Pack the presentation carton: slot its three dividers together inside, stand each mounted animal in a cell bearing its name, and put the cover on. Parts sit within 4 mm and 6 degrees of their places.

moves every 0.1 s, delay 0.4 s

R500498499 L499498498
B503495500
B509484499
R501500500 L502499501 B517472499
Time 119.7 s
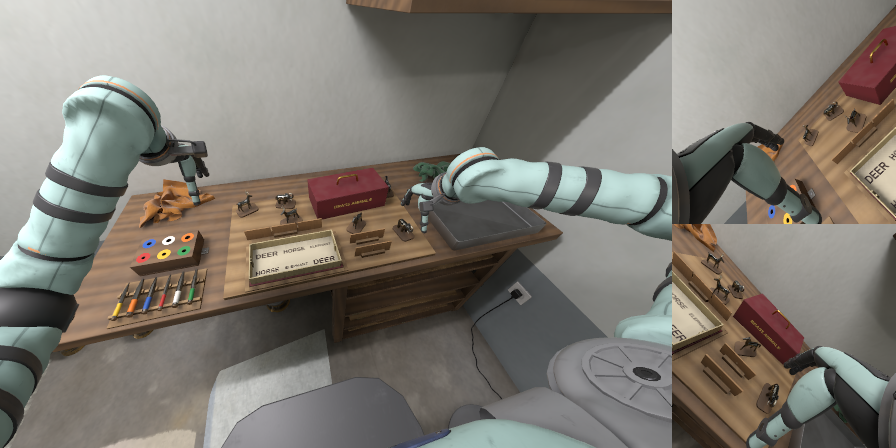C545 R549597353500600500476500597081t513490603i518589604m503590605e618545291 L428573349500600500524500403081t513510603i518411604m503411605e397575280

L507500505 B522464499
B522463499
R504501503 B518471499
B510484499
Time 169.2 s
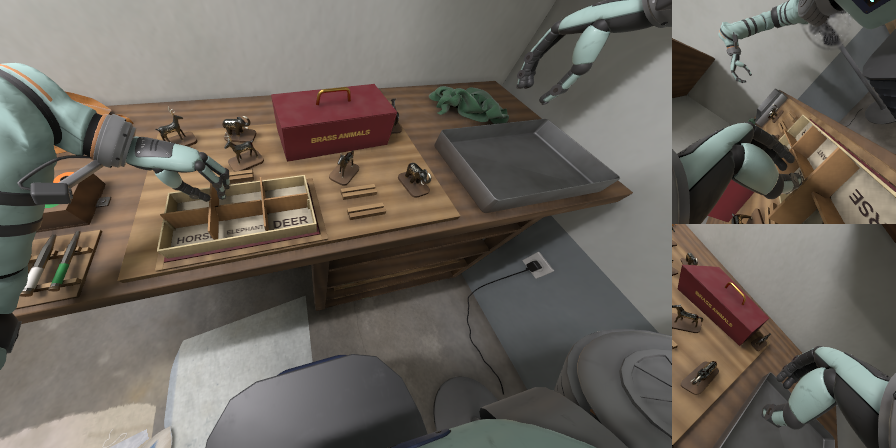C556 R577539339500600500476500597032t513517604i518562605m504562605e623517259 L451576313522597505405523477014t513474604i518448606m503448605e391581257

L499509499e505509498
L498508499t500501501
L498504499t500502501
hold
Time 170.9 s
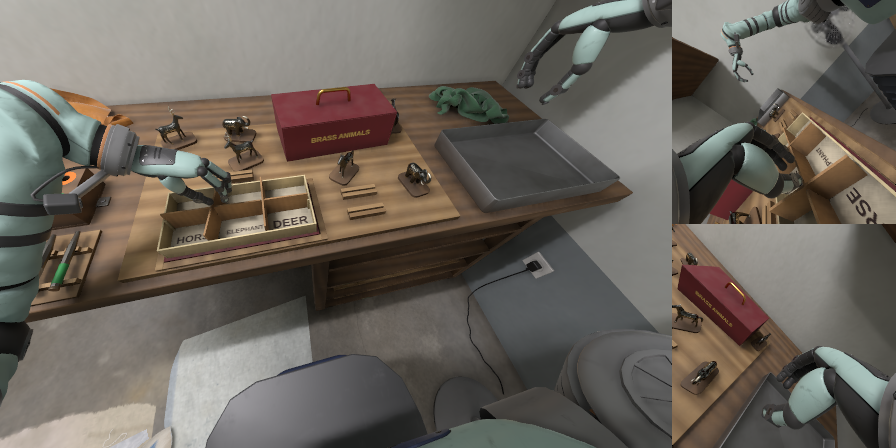C556 R577539339500600500476500597032t513517604i518562605m504562605e623517259 L452578313525597507406526476014t513475605i518448606m503448605e392585255

hold
hold
L499498499
L499496499t500502500
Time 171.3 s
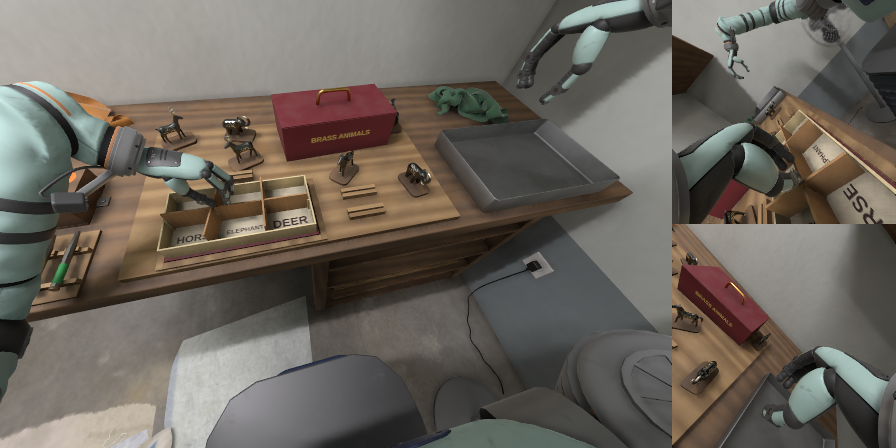C556 R577539339500600500476500597032t513517604i518562605m504562605e623517259 L452581314522597505405523476012t513472604i518448606m503448605e392584256

L500493499t500503500
L500492499t500501500
L500494499
hold
hold
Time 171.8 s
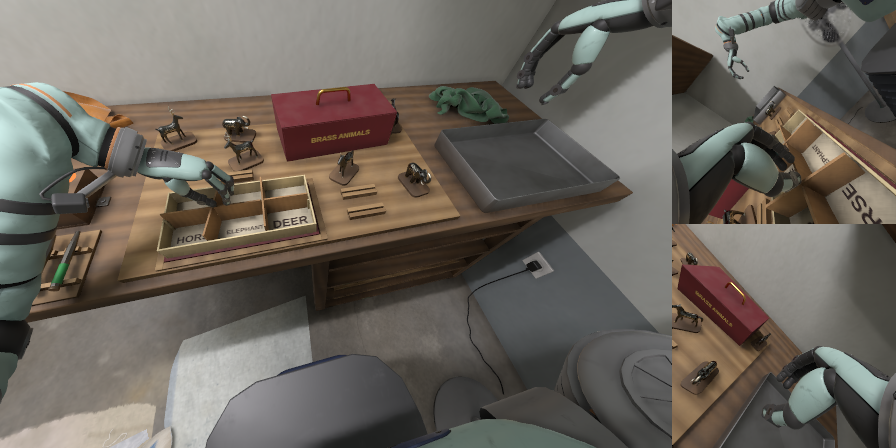C556 R577539339500600500476500597032t513517604i518562605m504562605e623517259 L452580313522597505405523476013t513473604i518448606m503448605e392584256

hold
L497499505500500502500t500501500i500499499m500499500
L495499513500500505500
L494500518499500506500i500499500
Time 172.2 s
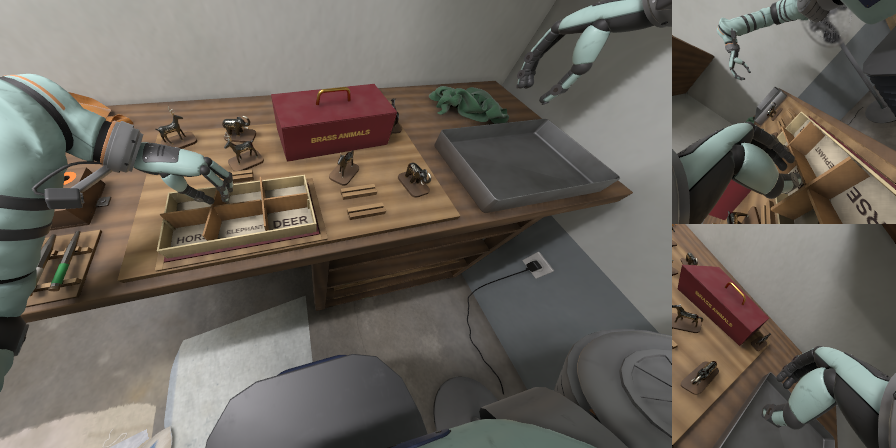C556 R577539339500600500476500597032t513517604i518562605m504562605e623517259 L452578314522597505405523476014t513474604i518448606m503448605e391583256

L494503519499500506500e509491515
L496507513499500505500e509498510
L497510506500500503500
L497510501
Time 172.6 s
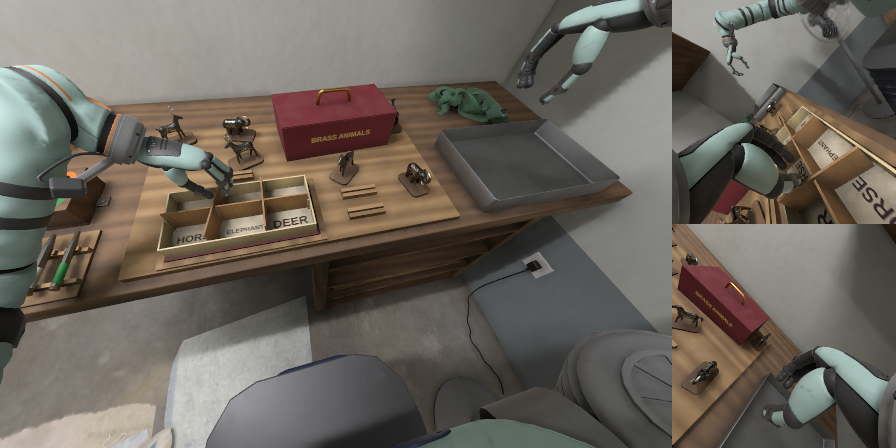C556 R577539339500600500477500597032t513517604i518562605m504562605e623517259 L450579318517598505404518476015t513475604i518447605m503447605e392581259

L496508498
L494504497
L492501497
L491499497
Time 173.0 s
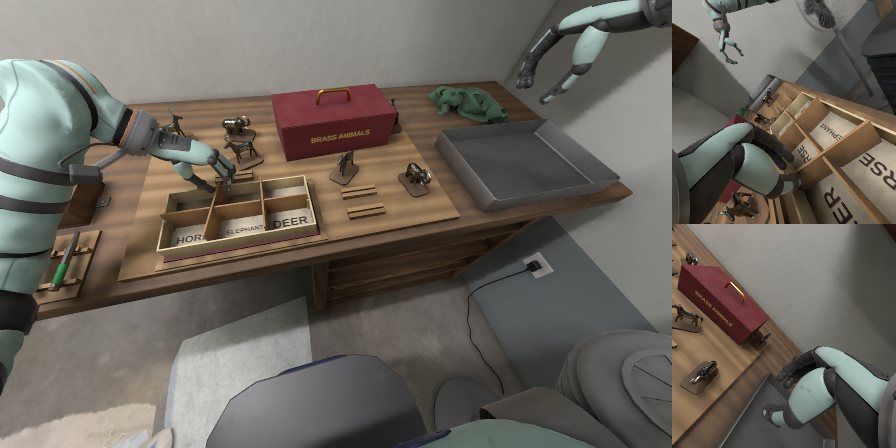C556 R577539339500600500476500597032t513517604i518562605m504562605e623517259 L448583323511599503404512477016t513475604i518446606m503447605e395579262

L492498497
L495499498
hold
L501498499
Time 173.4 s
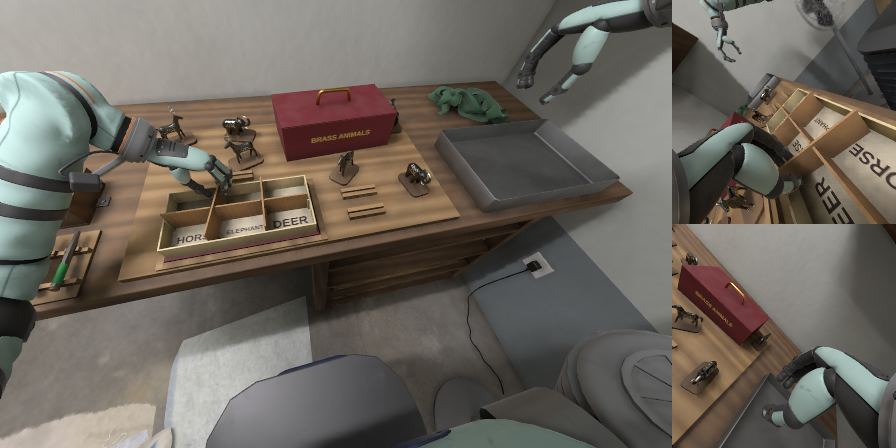C556 R577539339500600500476500597032t513517604i518562605m504562605e623517259 L446585322512599504404512476016t513475604i518446606m503447605e394581261

L503496499
L502493499
L500490499
L499492499
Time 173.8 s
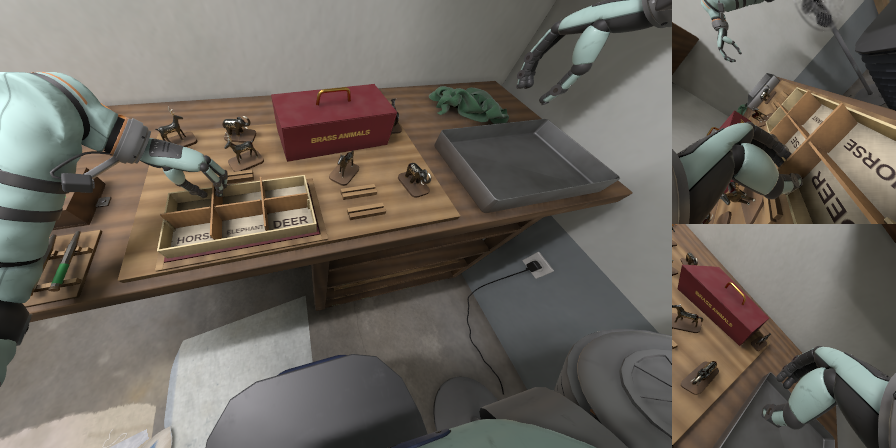C556 R577539339500600500476500597032t513517604i518562605m504562605e623517259 L444585322512599503404512476016t513475604i518446606m503447605e393581260

hold
hold
hold
L500487499t500506500i500494500m500494500
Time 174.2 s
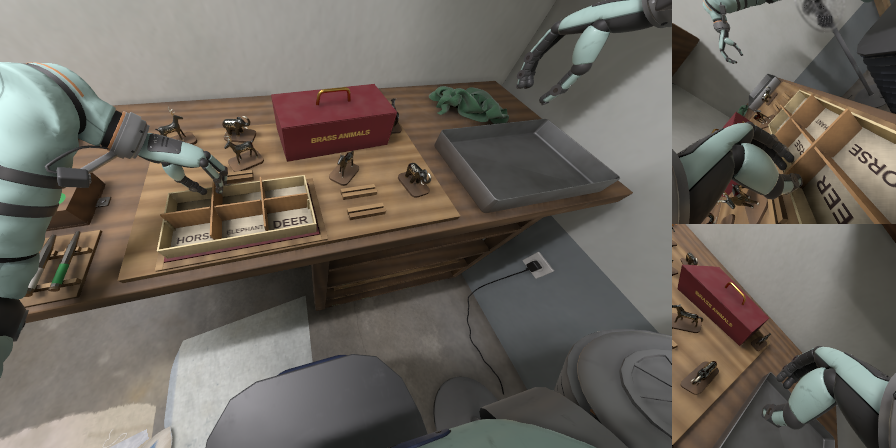C556 R577539339500600500476500597032t513517604i518562605m504562605e623517259 L445582322511599504404512476016t512475604i518446606m503447605e392579260

L500475500t500509500i500491500m500491500
L499468505501496501500e500481511
L499466511502492501500e503481513
L498476518503488501500
L497488523504485502500
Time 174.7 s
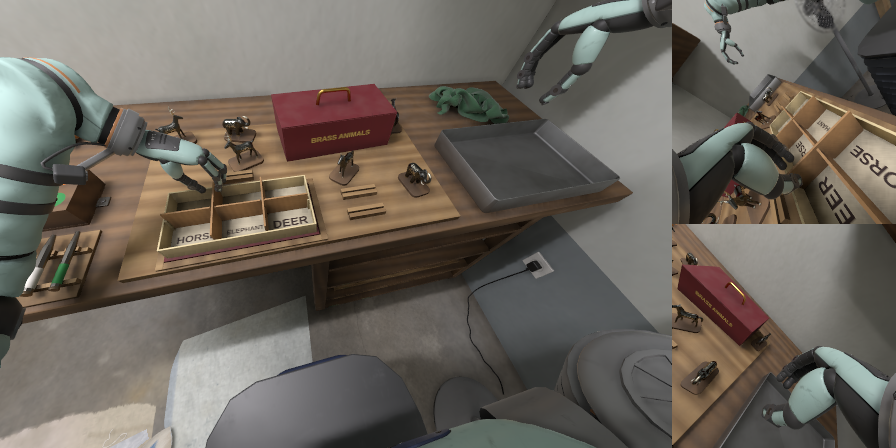C556 R577539339500600500476500597032t513517604i518562605m504562605e624517259 L445580322512599504404512476017t512476604i518446606m503446605e392577261

L497496525505483503500
L498500525505483503500
L498502525505483503500
L498503526505483503500
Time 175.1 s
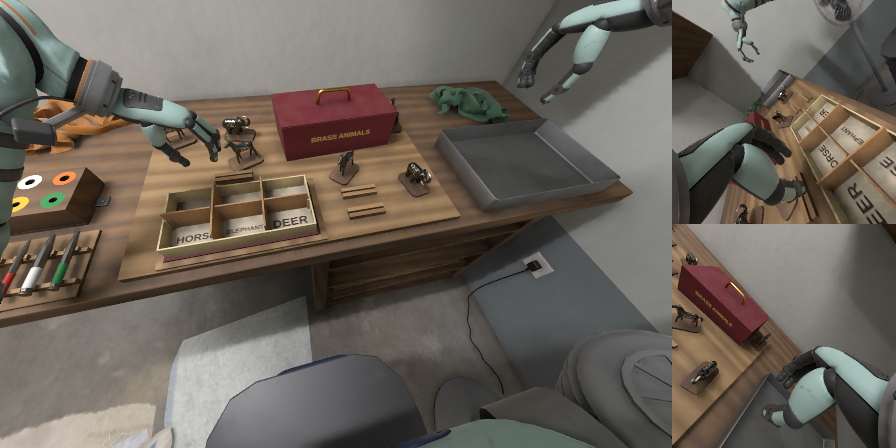C556 R577539339500600500477500597032t513517604i518562605m504562605e623517259 L444568328509599507407511466033t512483604i518438606m503438605e392569266

L498503526505483504500
L498503526504483504500e515501510
L498503526504483504500e516501511
L498503526504482505500
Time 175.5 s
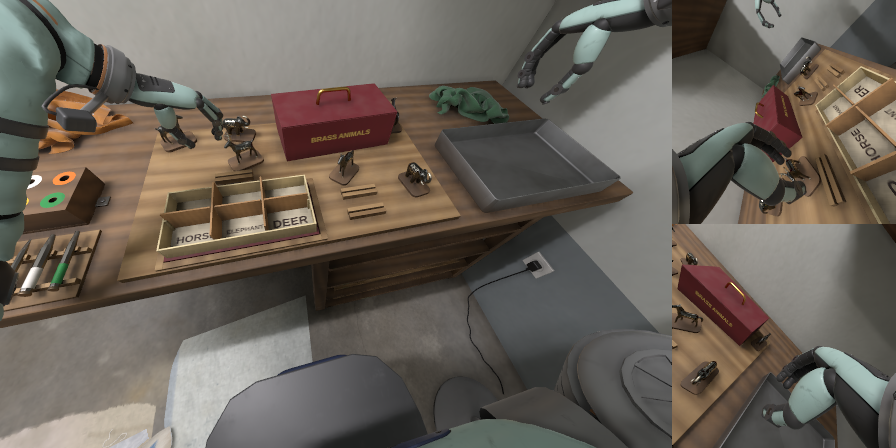C556 R577539339500600500477500597032t513517604i518562605m504562605e623517259 L443567339502599515418510444033t512484604i518438606m503438605e396568269

L498504526503482505500
L498503526503483505500
L498504526503483505500
L498504526502483505500
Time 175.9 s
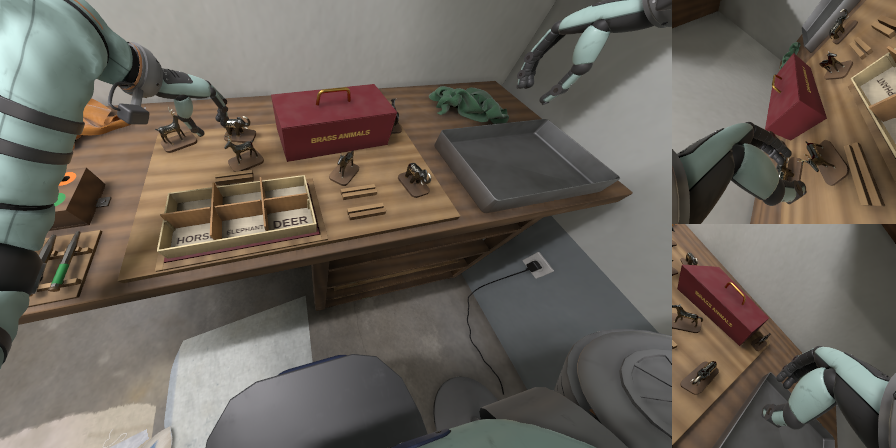C556 R577539339500600500477500597032t513517604i518562605m504562605e623517259 L442569352492598519434510426033t512484604i518438606m503438605e401568273

L498504527502483505500
L498504527502483505500
L499505525502483505500
L499506521501484505500
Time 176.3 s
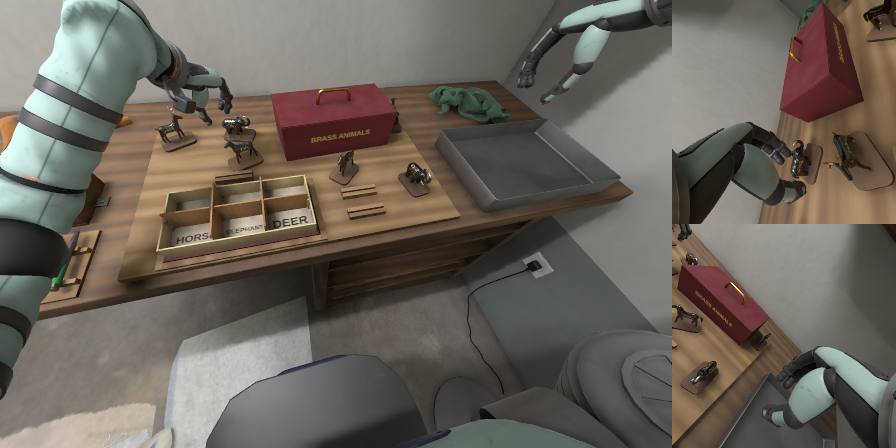C556 R577539339500600500477500597032t513517604i518562605m504562605e623517258 L441571364480596519455508411033t512484604i518438606m503438605e408565278

L499509513501488505500
L500510505501492504500
L500506500501496502500
hold
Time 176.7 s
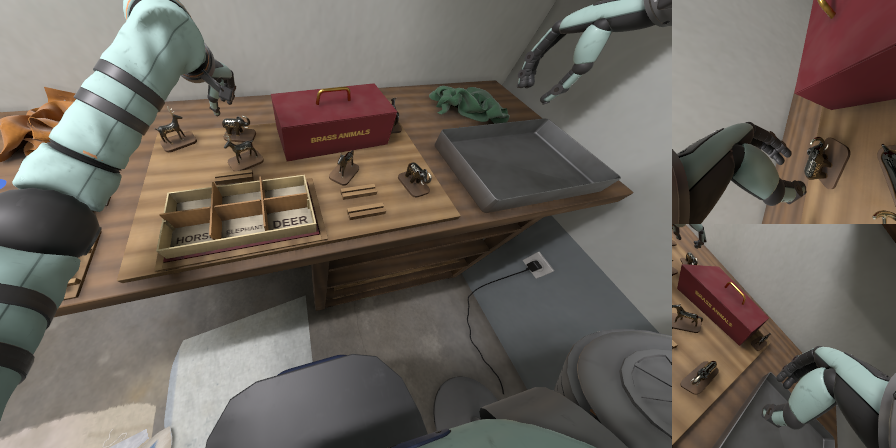C556 R577539339500600500477500597032t513517604i518562605m504562605e623517258 L440573376469594514479507403033t512484604i518438606m503438605e420559284

hold
L499499498
L499501499
L499509499500499500500
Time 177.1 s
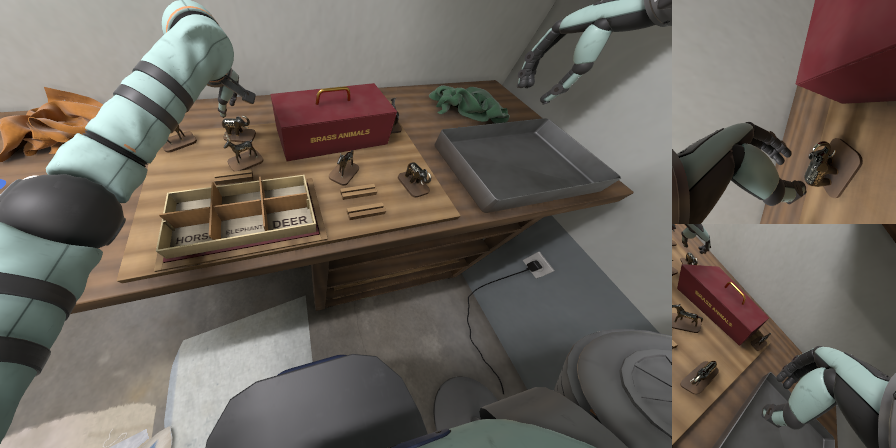C556 R577539339500600500477500597032t513517604i518562605m504562605e623517258 L440577380463592510492507401033t512484604i518438606m503438605e426556286

L500518499
L500521498
L499519498
L500511498500500499500
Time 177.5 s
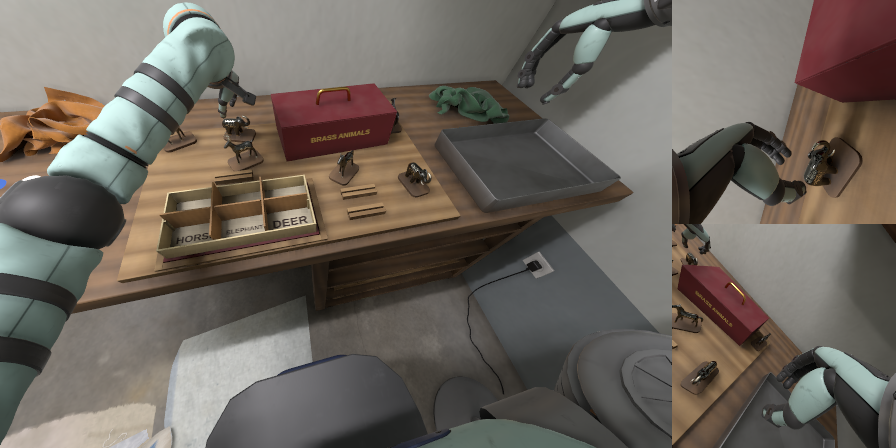C556 R577539339500600500476500597032t513517604i518562605m504562605e623517258 L440578380463592510492507401033t512484604i518438606m503438605e426557286

hold
hold
L499498498
hold
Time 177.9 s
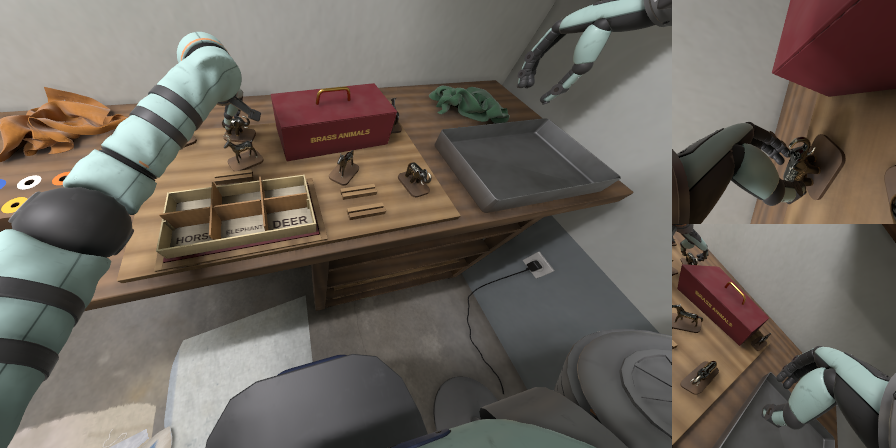C556 R577539339500600500476500597032t513517604i518562605m504562605e623517258 L440586380463592509493507401033t512484604i518438606m503438605e426561285

hold
Lt500495500i500506500m500505500
hold
Lt500495500i500506500
Lt500496500i500506500m500505500
Lt500496500i500506500m500505500
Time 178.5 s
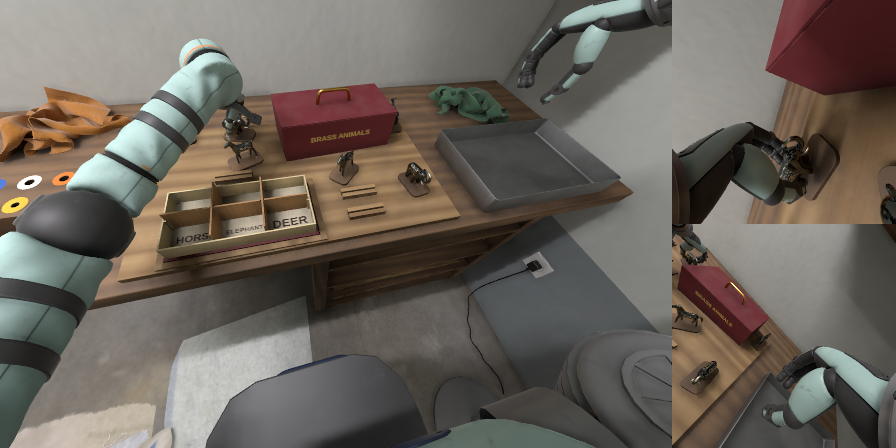C556 R577539339500600500477500597032t513517604i518562605m504562605e623517258 L440588380463593509493507401033t512484604i518438606m503438605e426562285

Lt500496500i500506499
Lt500496500i500507499m500505500
Lt500501500i500502500m500501500
Lt500495499i500504499
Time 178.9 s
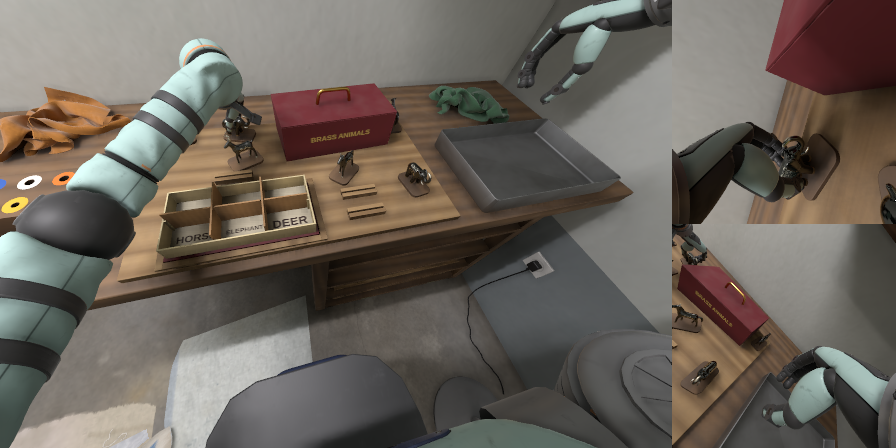C556 R577539339500600500476500597032t513517604i518562605m504562605e623517258 L440588380463593509493507401022t513478604i518444606m503443605e426562285

Lt501489497i499506498m500502499
Lt501485496i499508497m500503499
Lm500504498
L499492498t501488497
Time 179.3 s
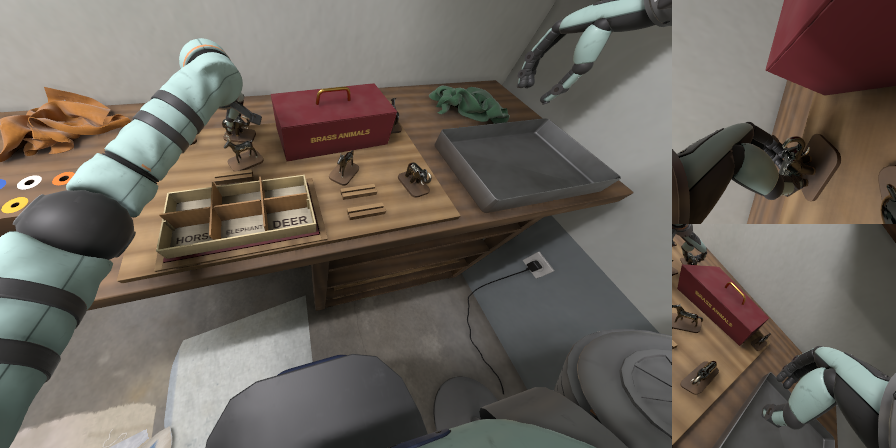C556 R577539339500600500476500597032t513517604i518562605m504562605e623517258 L440588380463593509493507401017t513478605i518449606m503447605e426562285

L499482498t501491498i500506498m500504499
L500469498i500507498
L500457497t501490497
L502453489500499500500t500488497i499508498
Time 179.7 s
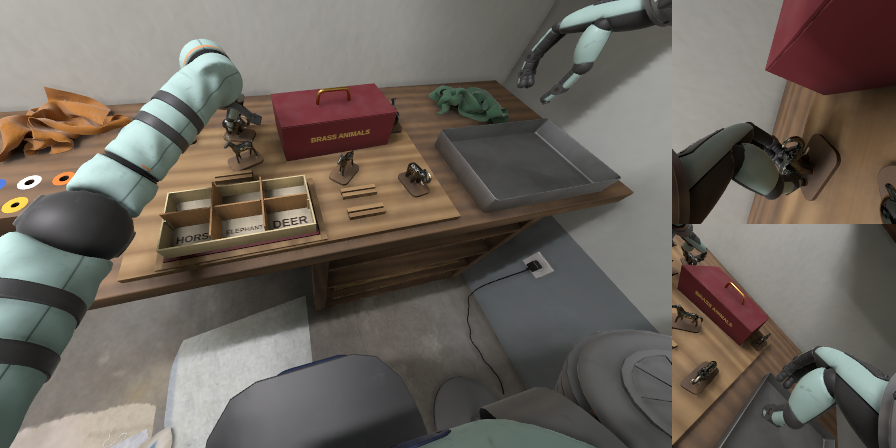C556 R577539339500600500476500597032t513517604i518562605m504562605e623517258 L440588380463593509493507401014t513475604i517450605m503447605e426562285

L506458475500497500500t500487496i499509497m501504498
L509468463500496500500t500486496
L511481455499495500500e490514495
L512490450499494500500
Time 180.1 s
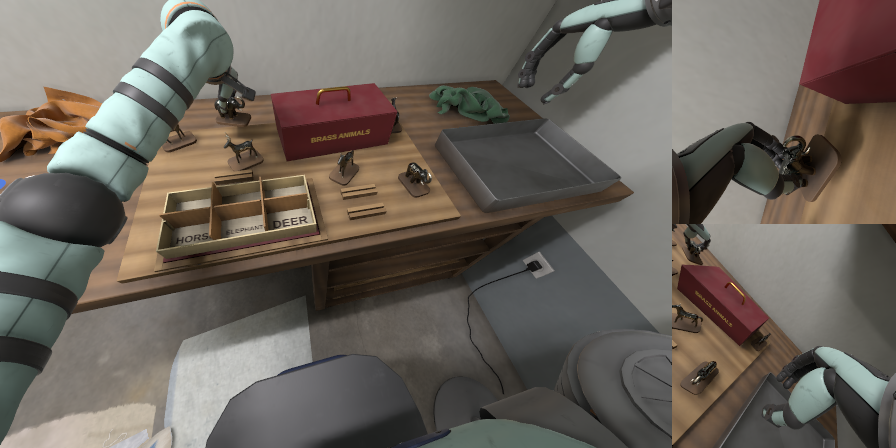C556 R577539339500600500477500597032t513517604i518562605m504562605e623517258 L440573380463593509493507400014t513476604i518450606m503448605e427556286

L513494448499493500500
L513496449499493500500
L513495452499494500500e502515496
L514494454500495500500e464470496
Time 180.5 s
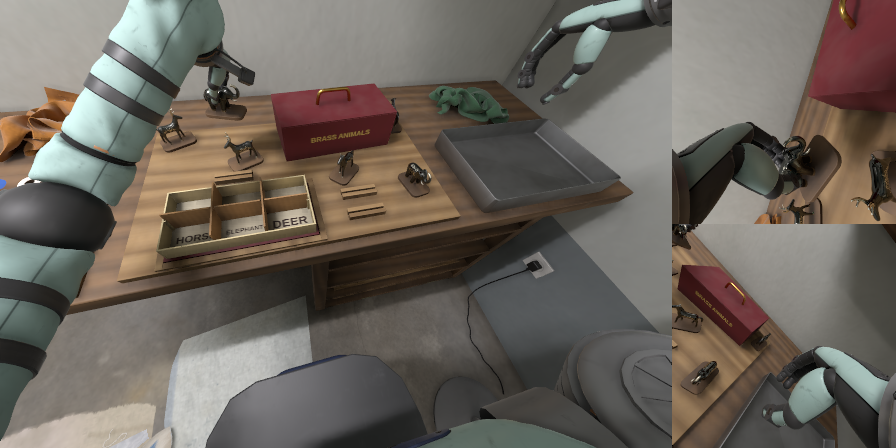C556 R577539339500600500476500597032t513517604i518562605m504562605e623517258 L444562363463593507499507400014t512475604i517450606m504447605e423558285

L514494452500495500500e444429494
L510498447498493500500e456415489
L510498446497492499500e477418486
L512499448498493498500e493427485
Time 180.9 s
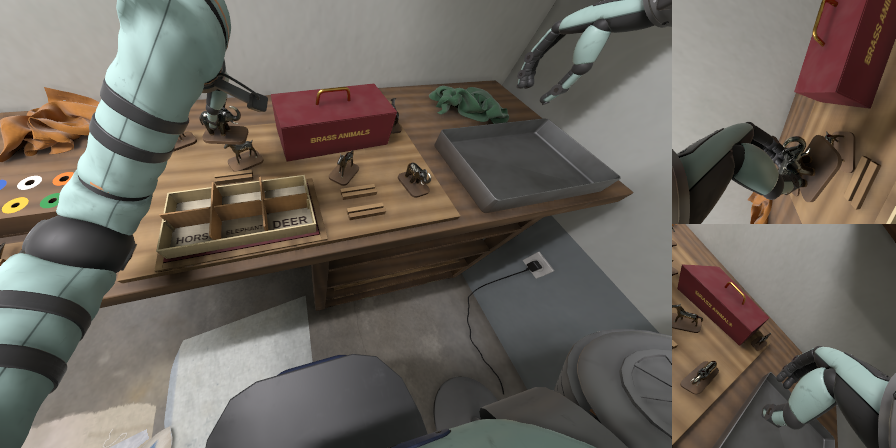C556 R577539339500600500476500597032t513517604i518562605m504562605e623517258 L450561342463593505507508401014t512475604i517450606m504447605e423569283

L512506451498493499500e503438486
L509514460498494499500e508455490
L504522477e507485498
L500525492e503509505
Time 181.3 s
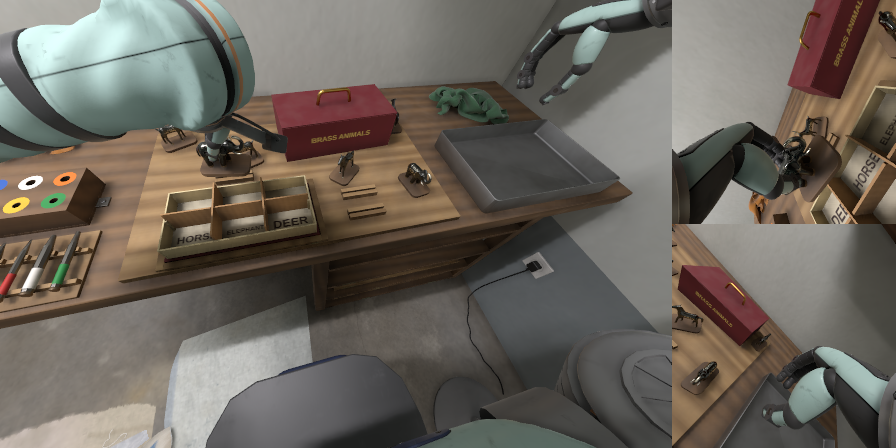C556 R577539339500600500476500597032t513517604i518562605m504562605e624517259 L456561321461592502516509402014t512475604i517450606m504447605e405535279

L498520498e501512505
L499510498e500508503
L500503497
hold
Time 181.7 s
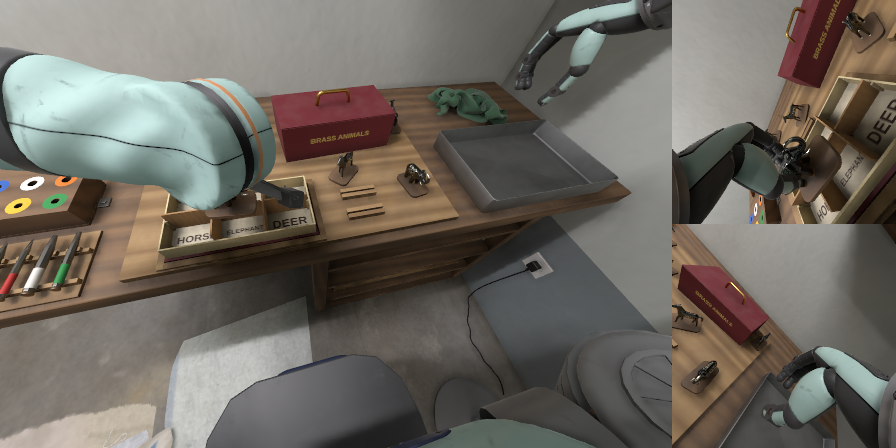C556 R577539340500600500476500597032t513517604i518562605m504562605e623517259 L459569308462592499522508403014t512475604i517450606m504447605e407517275

hold
hold
L499499499502498499500t502486496
L498500499504496498500
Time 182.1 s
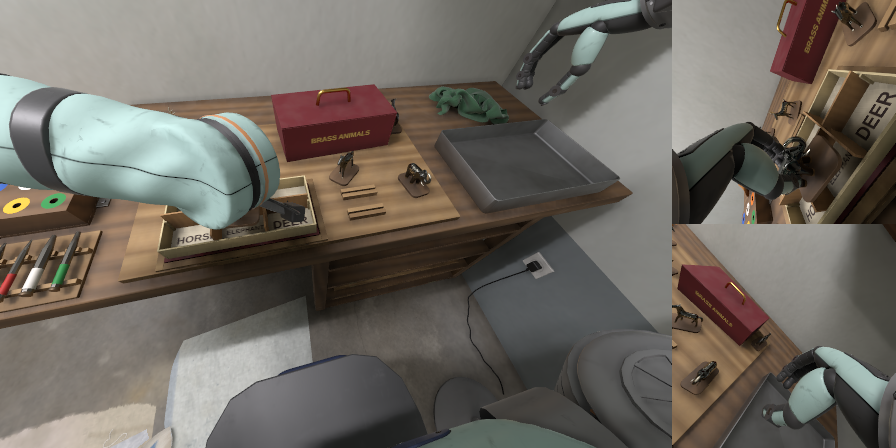C556 R577539339500600500476500597032t513517604i518562605m504562605e623517259 L459574307462593498522507403014t512475604i517450606m504447605e407520276

L498505498504496499500
L498511498503497500500
L499516498
L500518498
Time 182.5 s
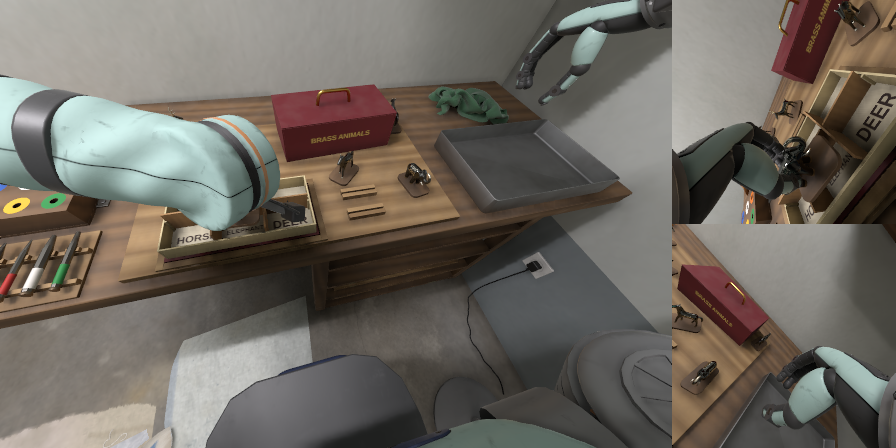C556 R577539339500600500476500597032t513517604i518562605m504562605e623517259 L459574307463593499524508403014t512475604i517450606m504447605e407520276

L500516499
L500513499e499518505
L500509498e498515504
L500506498e498508502
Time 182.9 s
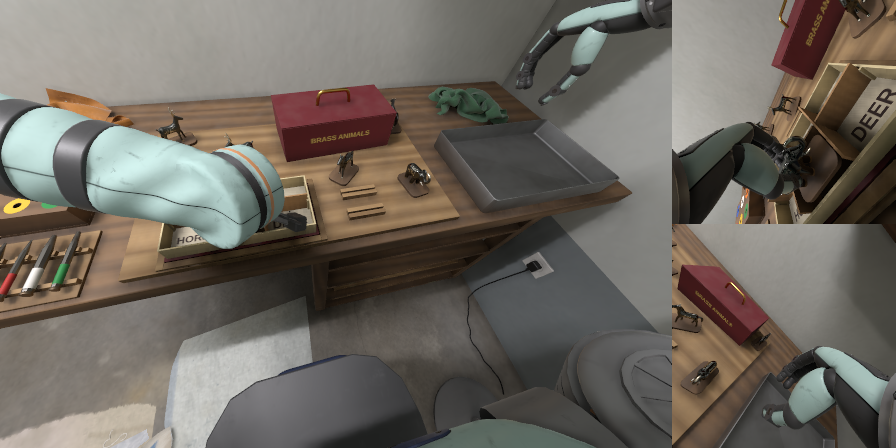C556 R577539339500600500476500597032t513517604i518562605m504562605e623517259 L458580307464593501528512405014t513475604i517450606m504447605e408521277

hold
L499499499
hold
L499499499
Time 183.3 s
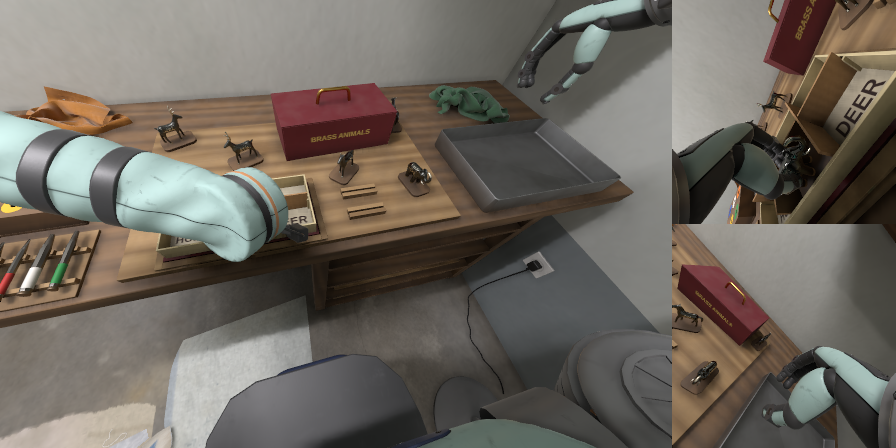C556 R577538339500600500476500597032t513517604i518562605m504562605e623517259 L458586307464593501527511405014t513475604i517450606m504448605e409526279

R499499499 Lt501489497i500506498m500503499
R497501499500496499500 Lt500496499i500502499m500501500
R494505500500491499500 Lt500501500i500499500m500499500
R492508500500487498500 Lt500501500i500499500m500498500
R490510500500485498500 Lt500502500i500498500
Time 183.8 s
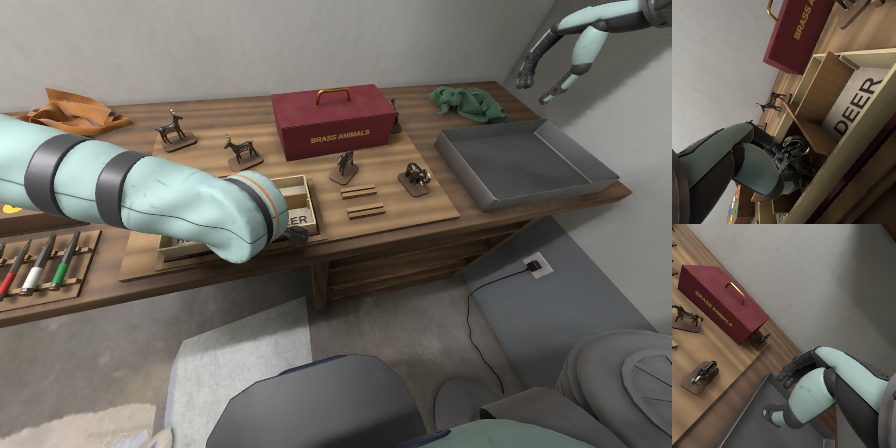C556 R577539339500600500476500597032t513517604i518562605m504562605e623517259 L458587307464593501527512405014t513475604i517450606m504448605e409527279

R489511501500483498500 Lt500502500i500497500m500496500
R489512501500483497500 L499498499t500505500i500493500m500492501
R490512501500483497500 L499489499t500507500i500490500m500488501
R490512501500482498500 L497478499500500499500t500505500i500492500m500487501
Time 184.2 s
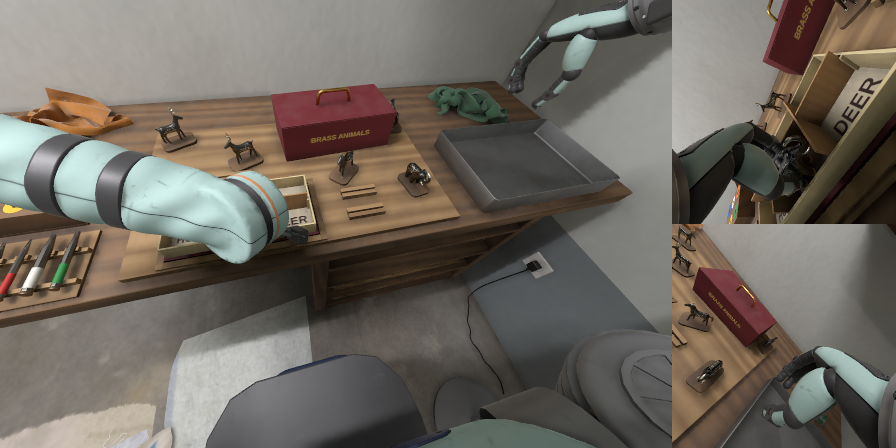C556 R575542340502600500465501594032t513517604i518562605m504562605e623518260 L458587307464593501527512405016t513477605i518449606m504447605e409527280

R490511500500482498500 L488473496500500498500t500502500
R489511499500483497500 L475471494500501497500m499500500
R489511499501483497500 L463472492500501495500m500503500e455503468
R489511500501483498500 L456476490500501494500e450510460
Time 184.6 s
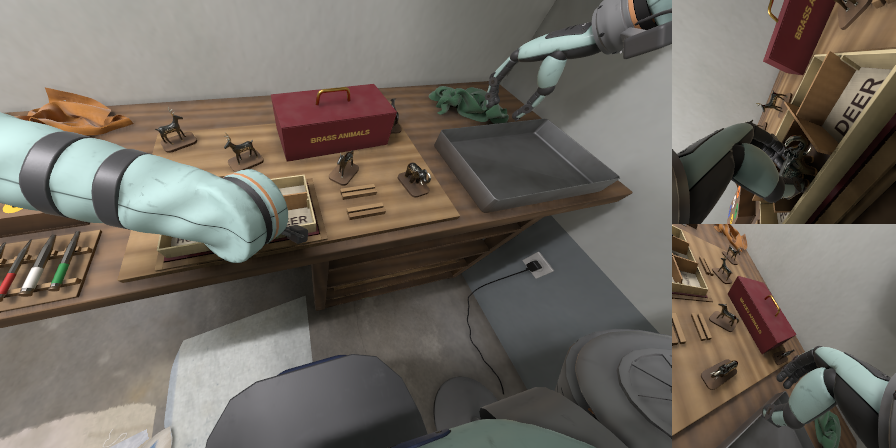C556 R571547341506600500442503581032t513517604i518562605m504562605e623520264 L458585307464593501527512405026t513481605i518443606m504442605e409526279

R489511500501483498500 L453478489500501494500e453510453
R490512501501483498500 L453477490500500495500m500501500e458508449
R490513500501483498500 L454477490500500495500e465507447
R491512500502482498500 L455477490499501495500
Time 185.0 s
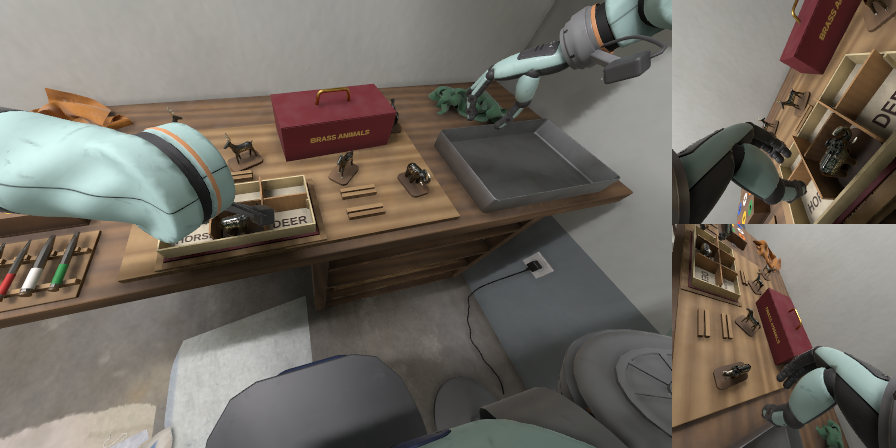C556 R567553341509600503422505563032t513517604i518562605m504562605e622523268 L448573305469595501527510404034t513483605i518438606m503436605e395522269

R491511500502482498500 L454477490499501494500
R490512500502483498500 L453478490500501494500
R490512500502483498500 L453477490500501495500
R490512501502483498500 L454477490499501495500
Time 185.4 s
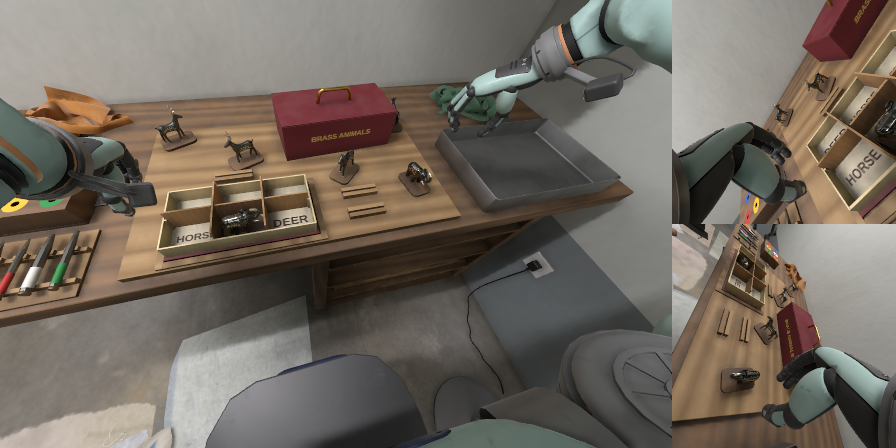C556 R562559342511599507409507540032t513517604i518562605m504562605e621527273 L429564301478597502526508404033t513483605i518438606m504438605e377525246

R491512501502483498500 L454477490499501494500
R491512500502483498500 L454477490500501494500
R491512500502483499500 L455478490500501495500
R491512501502483499500 L458479491499501496500
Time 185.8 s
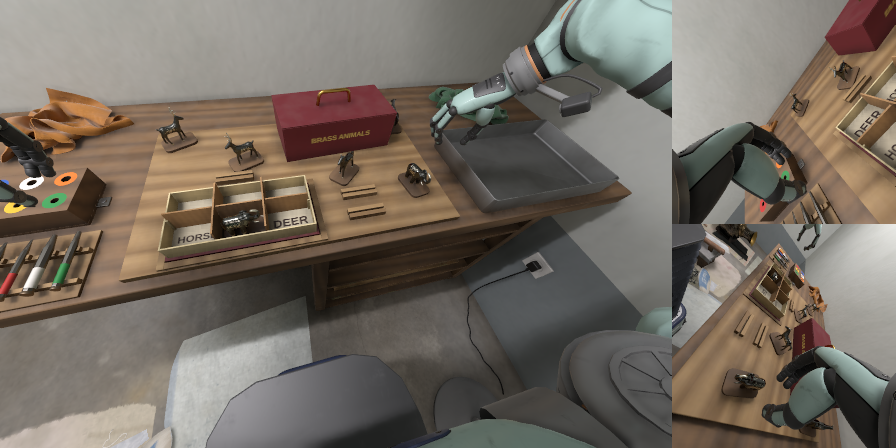C556 R558566343511599513401509515032t513517604i518562605m504562605e620532279 L409555298487599501525505403033t513483605i518438606m504438605e370524220

R491512501503483499500 L466483492499500496500
R492511500503484499500 L477488494500500497500
R494509500502487499500 L488493497
R496506500501490500500
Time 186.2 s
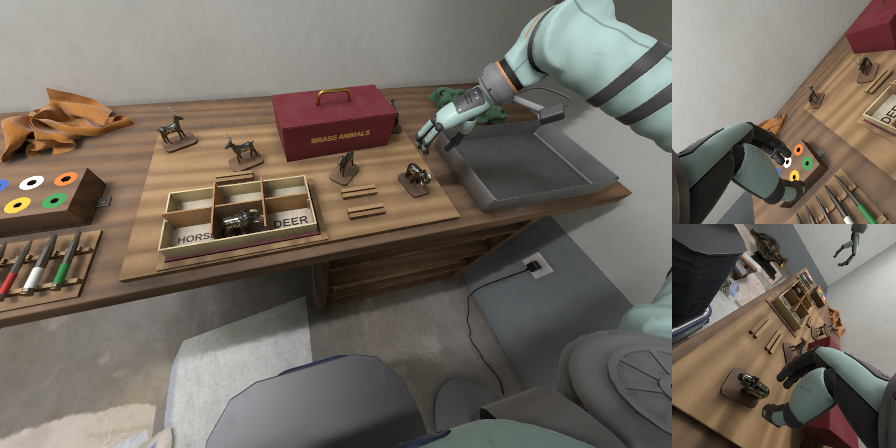C556 R554572344509598519401512489032t513517604i518562605m504562605e617537285 L389545294496600501524502403033t513483605i518438606m504438605e372520202

R498502499501495500500
hold
R500498499500500500500
hold
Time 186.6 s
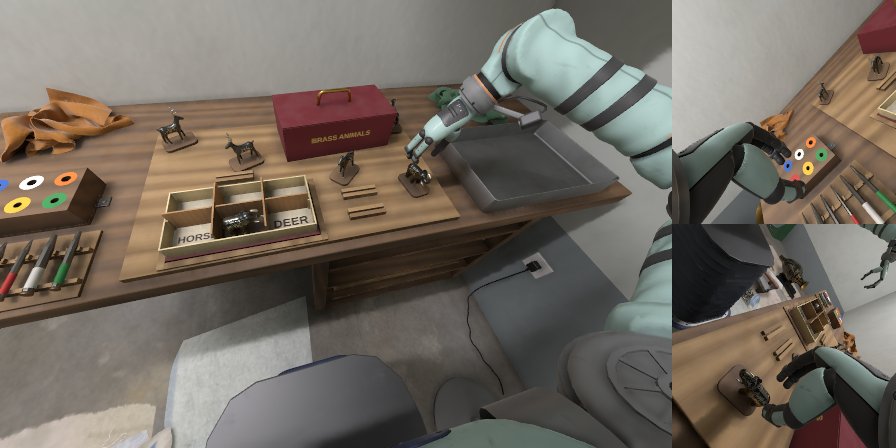C556 R550577345506597524407514466032t513517604i518562605m504562605e614542290 L378540292501600500524500403033t513483605i518438606m504438605e373519199

hold
R501499499
hold
hold
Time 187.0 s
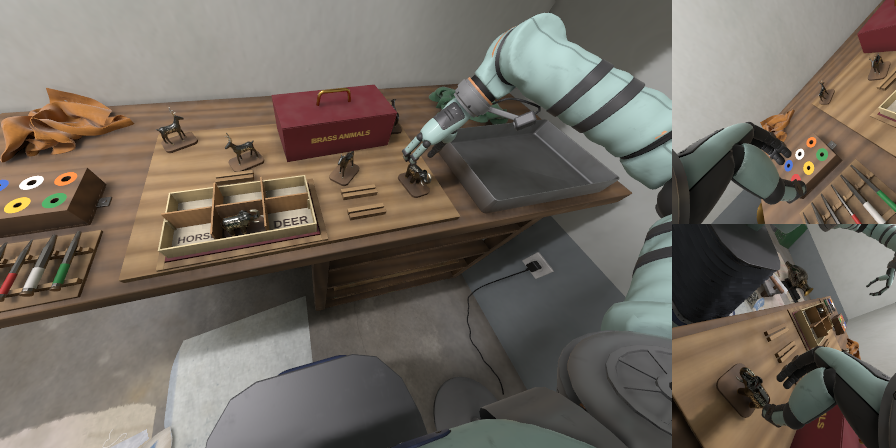C556 R550578345504597525409514462032t513517604i518562605m504562605e613543291 L378540292500600500524500403033t513483605i518438606m504438605e373519199

L501498499
hold
L501499499
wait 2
R501509499
R501519499
R501521499e502506498
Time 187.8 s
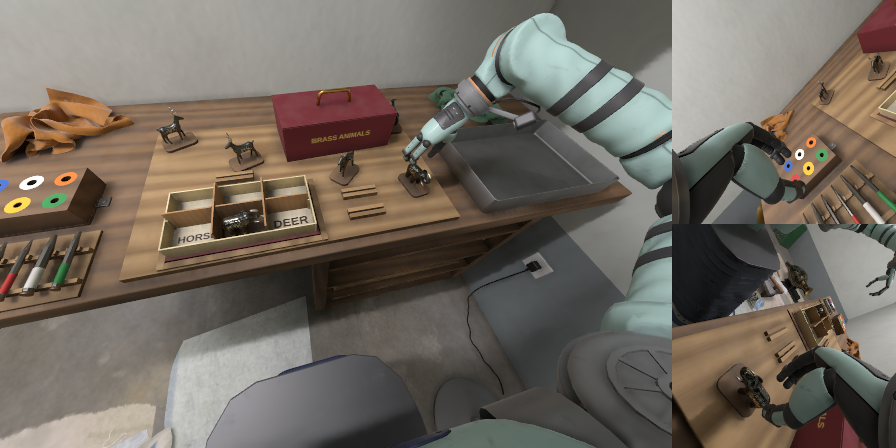C556 R550578345505597525409514462032t513517604i518562605m504562605e613543291 L378540292500600500524500403033t513483605i518438606m504438605e373519199

R501518499
R501510499
hold
R500499498
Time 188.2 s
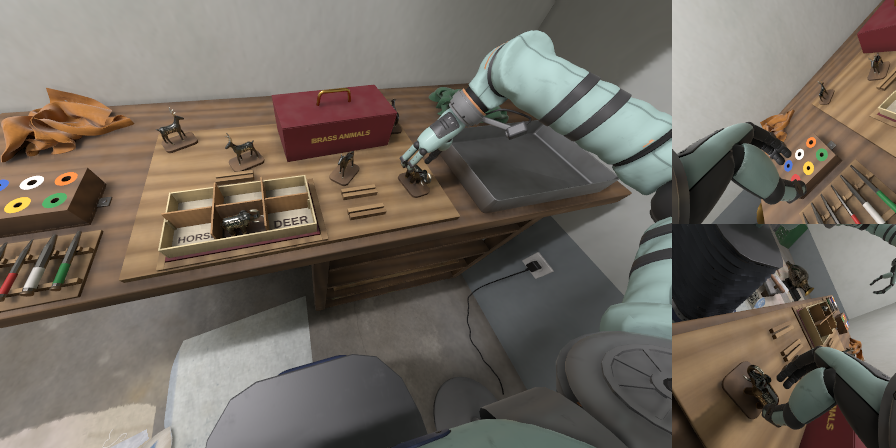C556 R550584345504597525409514462032t513517604i518562605m504562605e614545290 L378540292500600500524500403033t513483605i518438606m504438605e373519199

hold
Rt500503500i500498500m500498500
Rt500505500i500496500m500496500
hold
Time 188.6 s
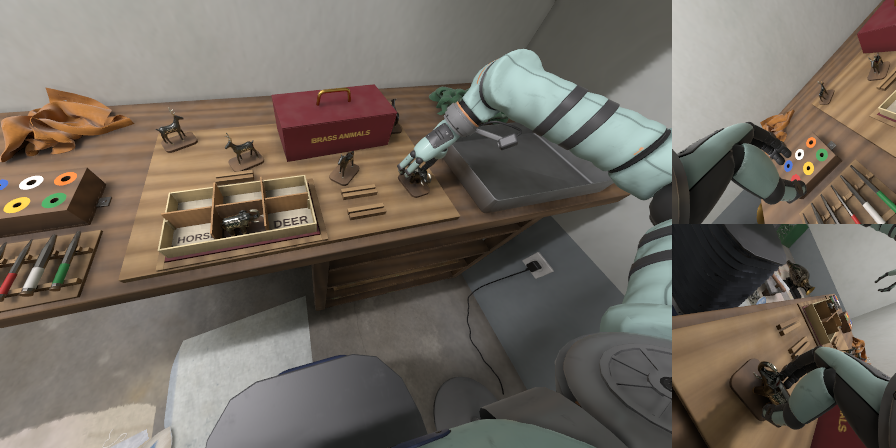C556 R550588345504597525409514462032t513517604i518562605m504562605e614546290 L378540292500600500524500403033t513483605i518438606m504438605e373519199

Rt500504500i500496500m500496500
Rt500503500i500496500m500496500
Rt500503500i500496500m500496500
Rt500504500i500496500m500496500
Rt500498500i500496500m500496500
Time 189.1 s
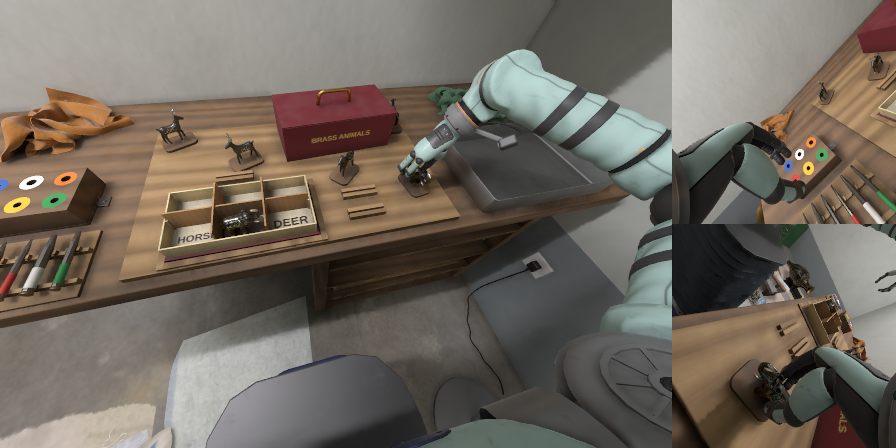C556 R550588345504597525409514462026t513521604i518559605m504559605e614546290 L378540292500600500524500403033t513483605i518438606m504438605e373519199

Rt500502500i500499500m499500500
Rt500507498i500497499m500499499
Rt501514496i500494498m500498499
Rt501514496i500493498
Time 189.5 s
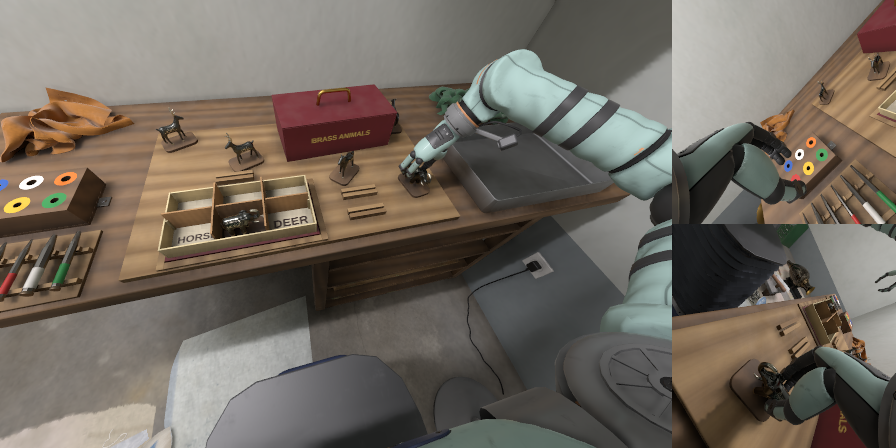C556 R550588345504597525409514462020t513523604i518555605m504555605e614546290 L378540292500600500524500403033t513483605i518438606m504438605e373519199

R500497499t501514497i500493498m500495499
R500488499
R499479499501501500500m500495498
R491474497500506500500t501512496i499492497
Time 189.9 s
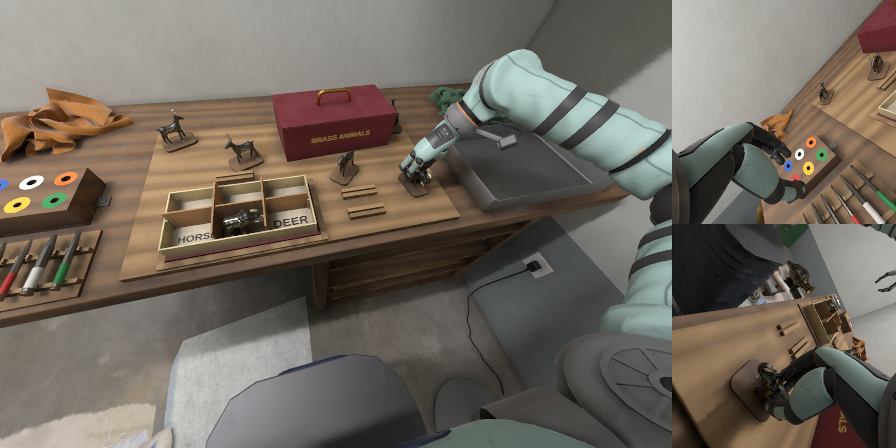C556 R550588345504597525409514462018t513524604i518553605m503554605e614546290 L378540292500600500524500403033t513483605i518438606m504438605e373519199

R483474494500512501500
R478481493500515502500
R476487494500517502500
R476491494499517502500
